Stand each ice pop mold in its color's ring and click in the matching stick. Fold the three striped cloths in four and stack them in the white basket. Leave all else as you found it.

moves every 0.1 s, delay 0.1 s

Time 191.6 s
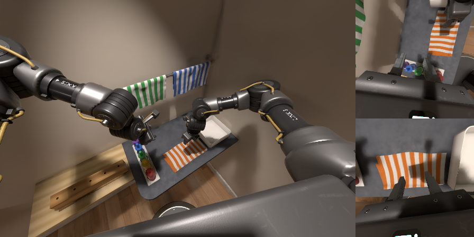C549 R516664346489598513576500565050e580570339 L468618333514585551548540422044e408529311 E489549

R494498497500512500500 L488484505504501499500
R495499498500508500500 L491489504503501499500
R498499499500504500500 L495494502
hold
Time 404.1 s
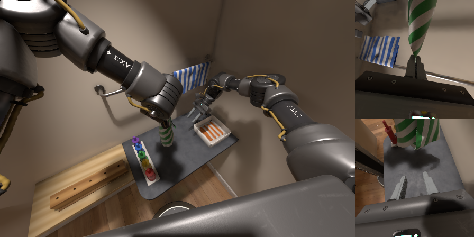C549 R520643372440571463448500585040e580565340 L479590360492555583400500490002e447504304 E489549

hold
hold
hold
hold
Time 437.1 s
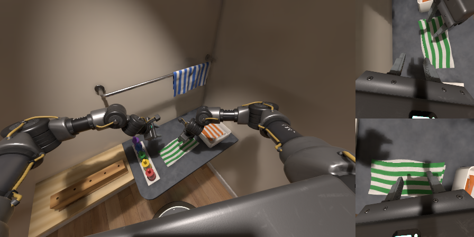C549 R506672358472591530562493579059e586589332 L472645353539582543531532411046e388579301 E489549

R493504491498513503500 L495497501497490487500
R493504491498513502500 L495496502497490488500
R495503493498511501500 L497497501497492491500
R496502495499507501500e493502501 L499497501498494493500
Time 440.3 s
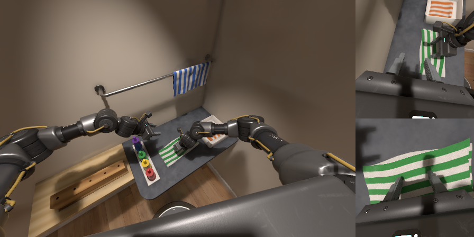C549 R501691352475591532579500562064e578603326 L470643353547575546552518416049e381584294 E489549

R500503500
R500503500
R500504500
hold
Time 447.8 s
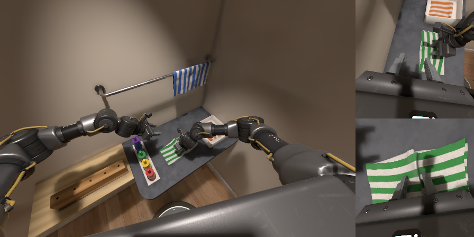C549 R501691352475591533579500561037e578604326 L470643354547575546552518416049e381584295 E489549

hold
hold
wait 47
R501504499499500499494
hold
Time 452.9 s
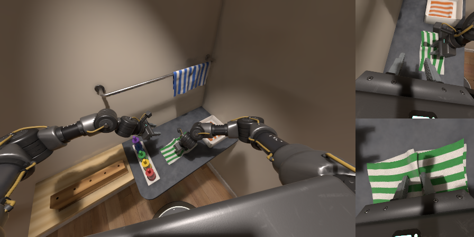C549 R501691352475591533579500561032e578604325 L470643354547575546552518416049e381584295 E489549

hold
hold
R501504500500500500495
hold
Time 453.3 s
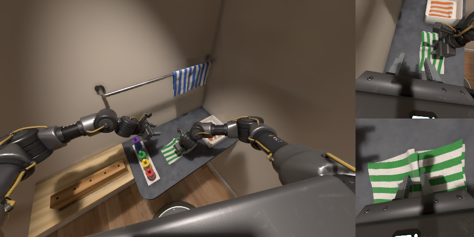C549 R501691352475591533579500561027e578604326 L470643354547575546552518416049e381584295 E489549

R501504500499500500494
hold
R500504499500500500495
hold
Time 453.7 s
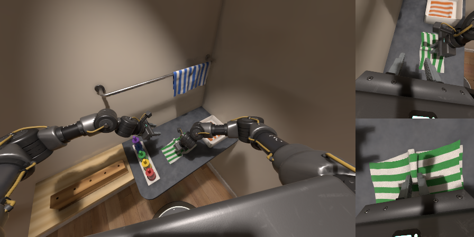C549 R501691353475591532579500561016e578604326 L470643354547575546552518416049e381584295 E489549

R500504499500500500497
hold
R501504499499499499497
hold
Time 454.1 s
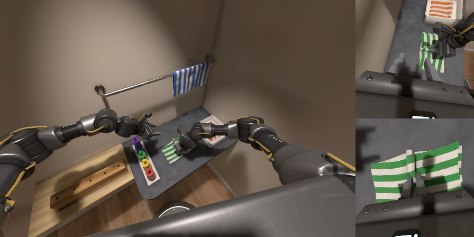C549 R501691353475591533579500561009e578604326 L470643354547575546552518416049e381584295 E489549

R501504500
hold
hold
hold
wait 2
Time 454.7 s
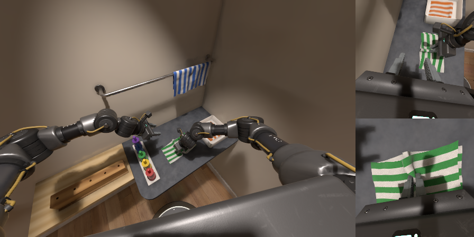C549 R501691352475591532579500562007e578604326 L470643354547575546552518416049e381584295 E489549

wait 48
R501501500
R501497500
R501492500500501500500
R501488500
R501486500
R501485501
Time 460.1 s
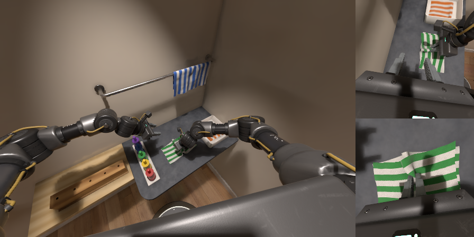C549 R501689352475591532579500561007e579603326 L470643353547575545552518416049e381584294 E489549

R501485501
R501487500
R500490500e500492505
R499492500
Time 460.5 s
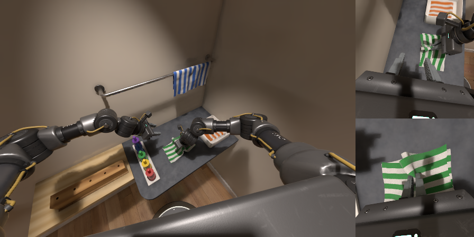C549 R502683352475591532579500561007e580601327 L470643353547575546552518416049e381584294 E489549

R499495500499500500500
hold
R500500500500500500490
hold
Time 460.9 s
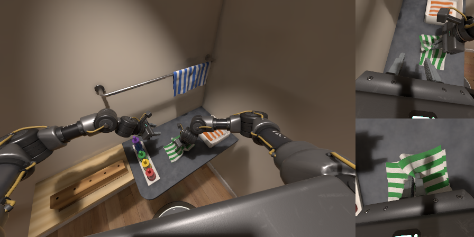C549 R501681352475592532579500561006e580599328 L470643353547575546552518416049e381584294 E489549

hold
hold
hold
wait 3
R501496500
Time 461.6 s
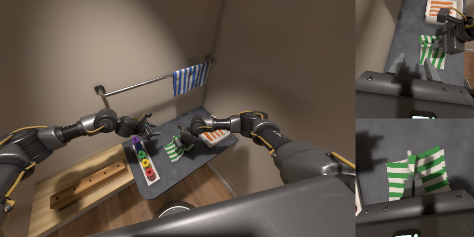C549 R501681352475591532579500561003e580599328 L470643353547575546552518416049e381584294 E489549

R502492500
R503487501
R504484501
R504482502
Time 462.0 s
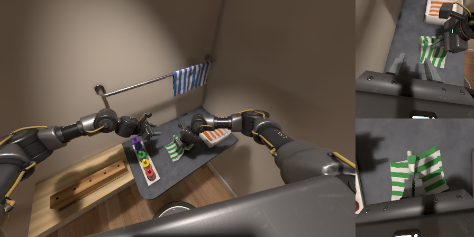C549 R502678353475591532579500561003e581598329 L470643353547575546552518416049e381584294 E489549

R505482501
R505482501
R505482502
R505483502
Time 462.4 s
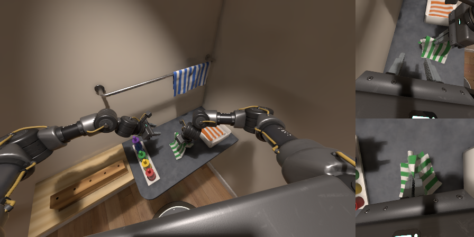C549 R504670353475591532579500561003e583594330 L470643353547575546552518416049e381584294 E489549

R507484502
R508484503
R509484503501501499500
R509485503501502499500
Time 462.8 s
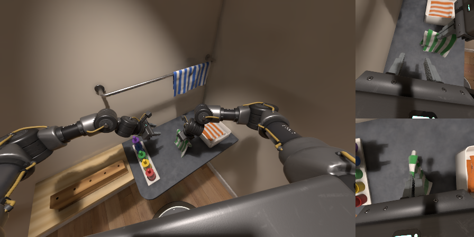C549 R507664354475591532579500561003e585590332 L470643353547575546552518416049e381584294 E489549

R509485504501502499500
R510485504500502499500e504486504
R511486504500502498500e504487504
R512487504501502498500e505486504
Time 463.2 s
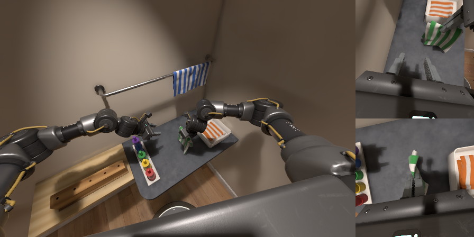C549 R511658356477591534581498559003e587586333 L470644353547575546552518416049e381584294 E489549

R513488504501502499500e507488502
R513488506501501499500e510490501
R514490506
R515491506500500499500
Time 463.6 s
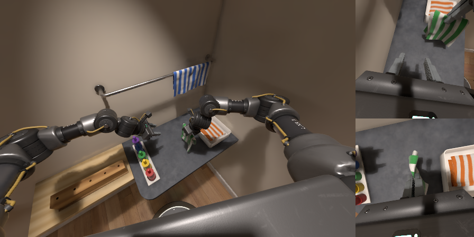C549 R516653358480591535582496557003e590581334 L470644353547575546552518416049e381584294 E489549

R515492506
R512493505501500499500
R508495503
hold
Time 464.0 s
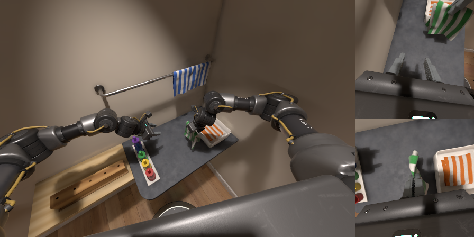C549 R521650360481591536582495557003e594578333 L470643353547575546552518416049e381584294 E489549

R501499501
R500500500
hold
hold
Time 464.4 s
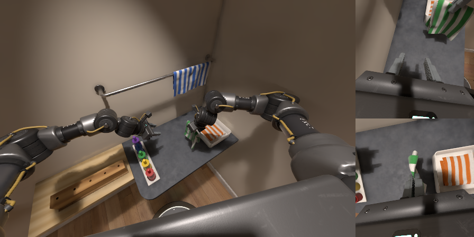C549 R522650360481591536582495557003e595578333 L470643353547575546552518416049e381584294 E489549

hold
hold
hold
R500500500
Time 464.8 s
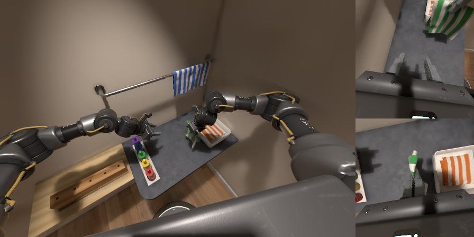C549 R522650360481591536582495557003e595578333 L470643353547575546552518416049e381584294 E489549

hold
hold
hold
hold
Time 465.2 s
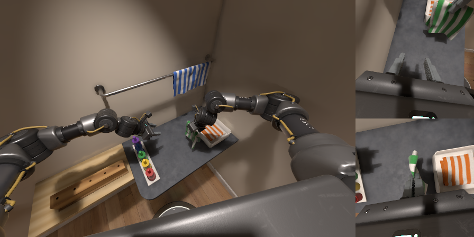C549 R522650360481591536582495557003e595578333 L470643353547575546552518416049e381584294 E489549

hold
hold
hold
hold
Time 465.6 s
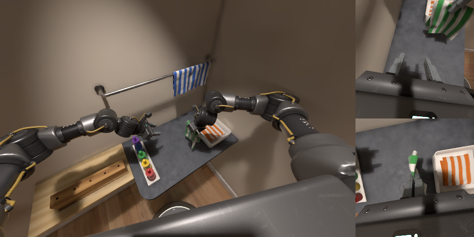C549 R522650360481591536582495557003e595578333 L470643353547575546552518416049e381584294 E489549

hold
hold
hold
hold
R504501502
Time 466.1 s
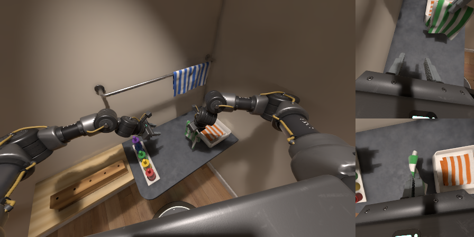C549 R522650360481591536582495557003e595578333 L470643353547575546552518416049e381584294 E489549

R508502504
R512504506500501499500
R515505508
R517506509501501499500
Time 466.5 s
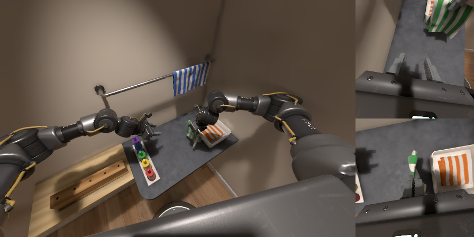C549 R525651362481591536582494557003e598578332 L470643353547575546552518416049e381584294 E489549

R517506509
R516506509501501499500
R516506509501501499500
R517506509
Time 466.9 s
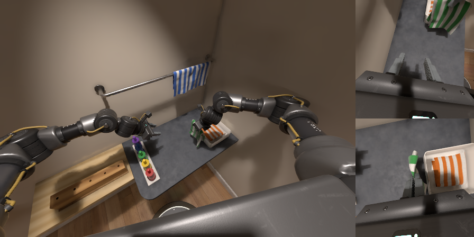C549 R532653365483591537583493556003e602579329 L470643353547575546552518416049e381584294 E489549

R516506509501500499500
R516506509501500498500
R516507509
R515507509501500499500
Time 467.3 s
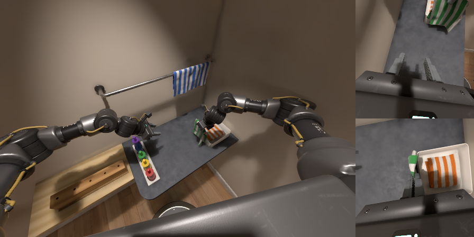C549 R538656369485591538583491555003e607580327 L470643353547575546552518416049e381584294 E489549

R515508509501500499500
R515508509501500498500e508499496
R515508509e506498497
R515507510501500499500 L500500500
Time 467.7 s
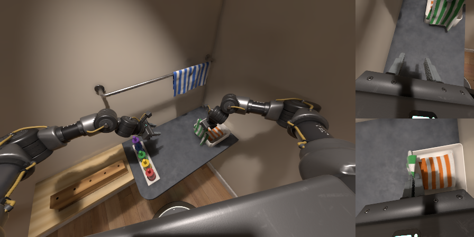C549 R544659373486591539582489555003e610580325 L470644353547575546552518416049e381584294 E489549

R515507510
R516507509501500499500
R516507509
R515508509501500499500
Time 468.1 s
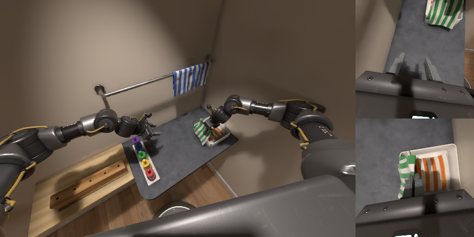C549 R550662376487591540582487555003e612580323 L470644353547575546552518416049e381584294 E489549

R515508509
R515508509501501499500
R515507509
R515508509501500499500
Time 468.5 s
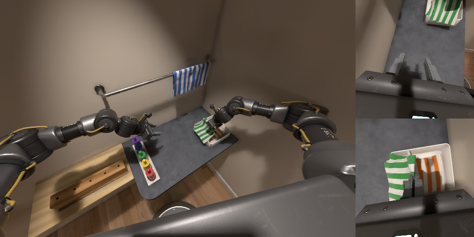C549 R556666380488591540583486555003e614581321 L470644353547575546552518416049e381584294 E489549

R515508509501500499500
R515508509501500498500
R514508509
R514510509501500499500
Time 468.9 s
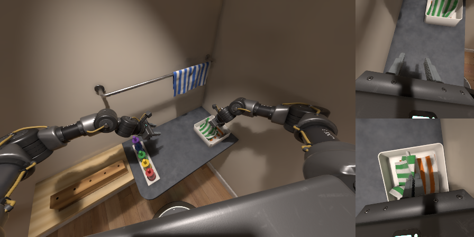C549 R562669384490590541582484555003e615582320 L470644353547575546552518416049e381584294 E489549

R514511508501500499500
R512512507501500499500
R511512507501500499500
R511514507e497503501
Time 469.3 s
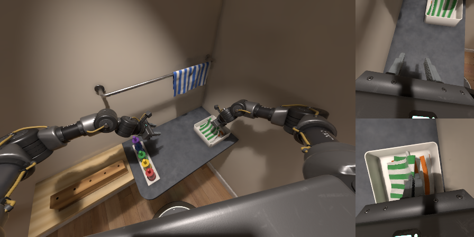C549 R567673387491590542582483555003e616584319 L470644353547575546552518416049e381584294 E489549

R510514506
R509515506
R509516505
R508516505501500499500
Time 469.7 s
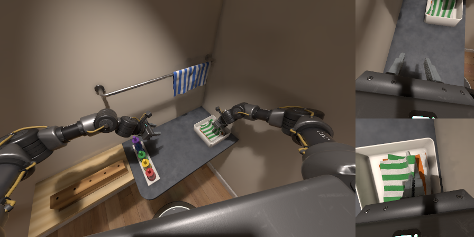C549 R572679389491590542582482555003e614586319 L470644353547575546552518416049e381584294 E489549

R508515505
R506513503
R504509503
hold
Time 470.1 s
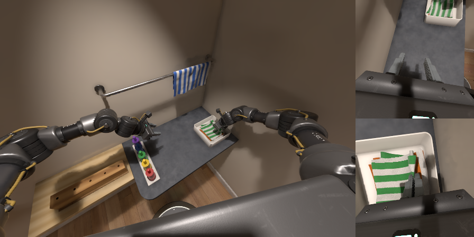C549 R574685391492590543582481555003e612589319 L470644353547575546552518416049e381584294 E489549

R501501500
hold
hold
hold
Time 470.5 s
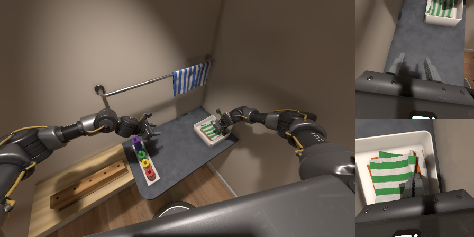C549 R575686391492590543582481555003e612589319 L470644354547575546552518416049e381584294 E489549

R501500501
R502501501
R502501502500500499500
R503501502
R503500502
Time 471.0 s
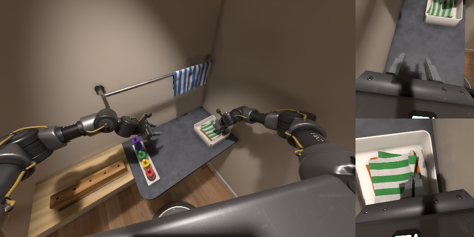C549 R575686392492590543582481555003e612590319 L470644354547575546552518416049e381584294 E489549

hold
R501500500
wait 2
R500500500500500500515
hold
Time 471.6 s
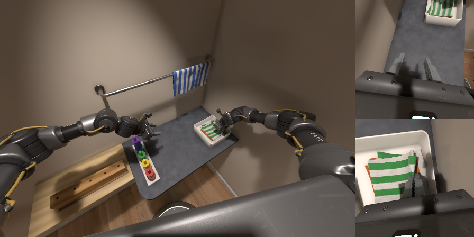C549 R576686392493590543582481555003e612590319 L470644354547575546552518416049e381584294 E489549

hold
R500500500
hold
hold
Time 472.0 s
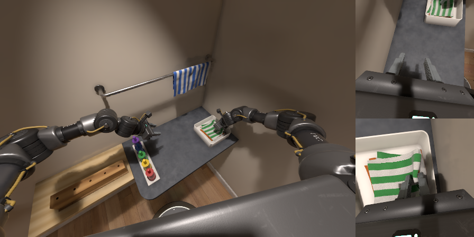C549 R576686392493590543582481555018e611590319 L470644353547575546552518416049e381584294 E489549

hold
R502492501
R503484502500500500503
R503473503
R501468501500500500507
R496465499
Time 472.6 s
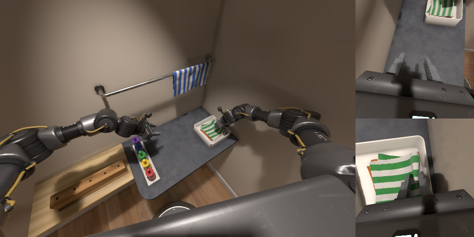C549 R577681393493590543582481555021e614587319 L470644353547575546552518416049e381584294 E489549

R491466497498500500503e505479505
R486468496497499500500
R483469495497499499504
R479471494496498499500
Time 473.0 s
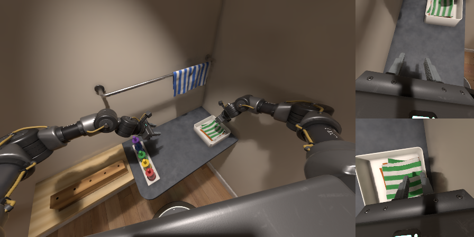C549 R574667392492591542581482555028e617579320 L470644354547575546552518416049e381584294 E489549

R477472494496496500503
R475473495495494500500
R474476494495494500503
R472476495495494500500
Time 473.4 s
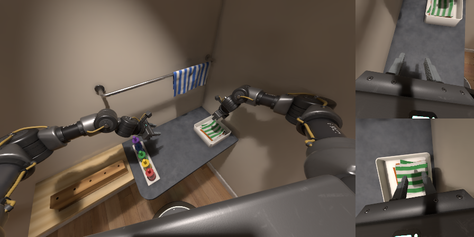C549 R566656390491593536578484560035e614574324 L470644354547575546552518416049e381584294 E489549

R473477495495494500500
R478480496495494500500
R484486497497496500500
R492493498498498500500
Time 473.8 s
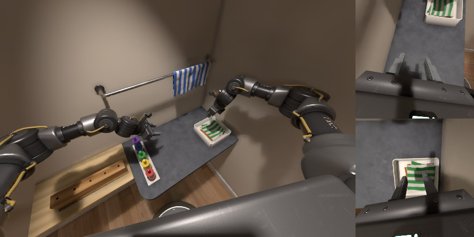C549 R555647388488595529573488567038e608569329 L470644353547575546552518416049e381584294 E489549

R497498499499499500505
hold
R500500500
R500500500500500500497
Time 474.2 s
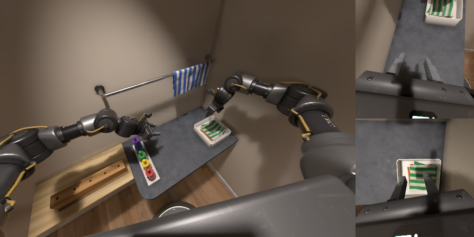C549 R553645388488595528572489569043e607568330 L470644353547575546552518416049e381584294 E489549

hold
hold
R499493501501497500500 L504493501501500501500
R498485502502493500500 L509486502501499502500
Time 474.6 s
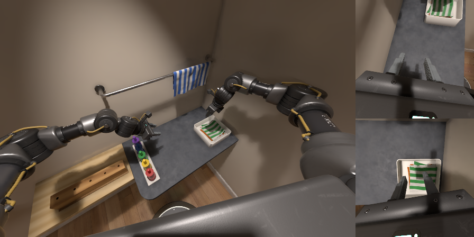C549 R553645388487595528572489569040e607568330 L470644354547575546552518416049e381584294 E489549

R497475504503489500500 L514478504502499504500
R497470504503486500500e504481501 L517473505502499506500
R497467505503484500500 L520470505503499506500
R496467505503484500500 L520470505503499506503e527469524
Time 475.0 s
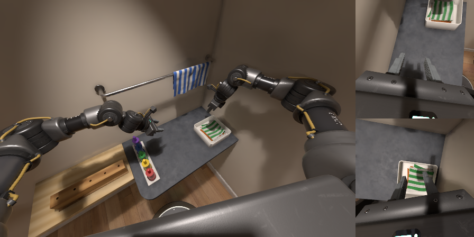C549 R552635389483594529560486579040e608564330 L476634355542577548552523418049e386579300 E489549

R496467505504484500500 L519470505503499506500e528469522
R495467505504484500504 L519469506503499507500
R496467505504484499500 L519470505502499507500
R496467505503484499500 L519469506502499506495
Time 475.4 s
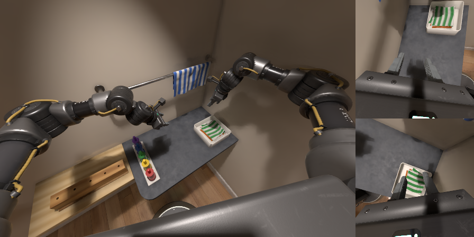C549 R550622391477593529540482590040e610557329 L483623357535578552551531420052e397568309 E489549

R496468505503484500500 L519469506503499506500
R496468506504484500497 L518469506503498506494e533463513
R497470507506485498500e500479500 L518470507503498506500e535455510
R498471508507487497500e499475499 L517470509503499506500e534452507
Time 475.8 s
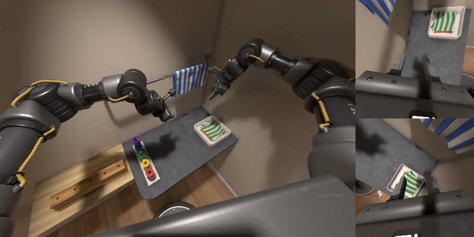C549 R549610394471591528520477595041e610550330 L491611360528578556549538422046e409556314 E489549

R499474509509488496500e499479499 L516470511504499506500e533455503
R499475510510488495500 L515470514504499506500e530455499
R499476510510488495500 L513471517505499506503e530464498
R499476511510488495500 L513470520505499506500e528472497
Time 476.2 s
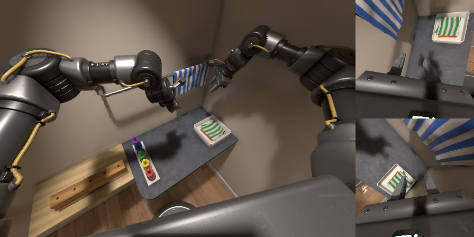C549 R548599398471589534501464593041e609542329 L497599365520577560547546425046e422537316 E489549

R499476511510489495500 L512471520505499505495e526479497
R499476511511489495500 L512471520506499505500
R499475511511488495500 L512471521506499505500
R499476511510488495500 L512471521506499505500
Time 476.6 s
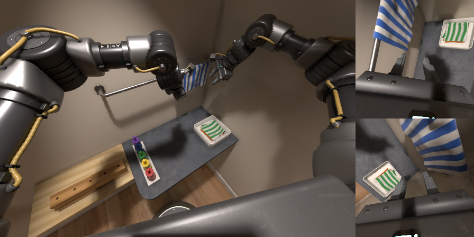C549 R548590402471586542484452586041e609537329 L502587373514574566544555429043e433527314 E489549

R499475511510488495500 L511473522506499505500
R499476511510488495500 L509475524506499505500
R497477513511488496500 L506481527505499505500
R495480517511489496500 L504485529505499504503
